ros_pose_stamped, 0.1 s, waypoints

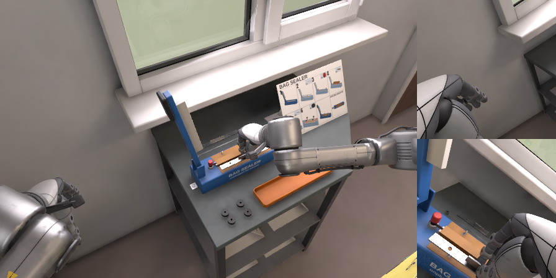R 585 -129 824, 7 0 -100, 100 -5 7, 0, tips 18 44 134, 24 58 135, 7 58 134, -11 46 61. L 562 366 971, -1 -9 -100, -100 6 0, 104, tips 9 10 133, 25 -112 135, 6 -113 135, -11 -113 131. Base. Camera 152 238 1506, 60 -32 -73, -52 -85 -5
right_pose: {position: {x: 0.5854, y: -0.1285, z: 0.8239}, orientation: {x: 0.723, y: 0.689, z: 0.024, w: 0.026}}
right_gripper: {position: 0.0000}
right_thumb: {thumb_x: 0.0176, thumb_y: 0.0445, thumb_z: 0.1339}
right_index: {index_x: 0.0244, index_y: 0.0584, index_z: 0.1351}
right_middle: {middle_x: 0.0069, middle_y: 0.0579, middle_z: 0.1343}
right_ring: {ring_x: -0.0107, ring_y: 0.0460, ring_z: 0.0606}
left_pose: {position: {x: 0.5623, y: 0.3664, z: 0.9707}, orientation: {x: 0.686, y: -0.726, z: 0.030, w: 0.033}}
left_gripper: {position: 0.1037}
left_thumb: {thumb_x: 0.0088, thumb_y: 0.0099, thumb_z: 0.1331}
left_index: {index_x: 0.0249, index_y: -0.1124, index_z: 0.1349}
left_middle: {middle_x: 0.0065, middle_y: -0.1126, middle_z: 0.1353}
left_ring: {ring_x: -0.0114, ring_y: -0.1132, ring_z: 0.1313}
base: {forward: 0.0000, left: 0.0000, turn_left: 0.000}

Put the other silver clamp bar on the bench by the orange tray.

right_pose: {position: {x: 0.5506, y: -0.0917, z: 0.7972}, orientation: {x: 0.721, y: 0.692, z: 0.025, w: 0.022}}
right_thumb: {thumb_x: 0.0204, thumb_y: 0.0708, thumb_z: 0.1217}
right_index: {index_x: 0.0220, index_y: 0.0443, index_z: 0.1289}
right_middle: {middle_x: 0.0057, middle_y: 0.0472, middle_z: 0.1286}
right_ring: {ring_x: -0.0107, ring_y: 0.0472, ring_z: 0.0601}
left_pose: {position: {x: 0.5620, y: 0.3668, z: 0.9706}, orientation: {x: 0.686, y: -0.726, z: 0.030, w: 0.032}}
left_middle: {middle_x: 0.0065, middle_y: -0.1125, middle_z: 0.1353}
base: {forward: 0.0002, left: -0.0002, turn_left: 0.000}
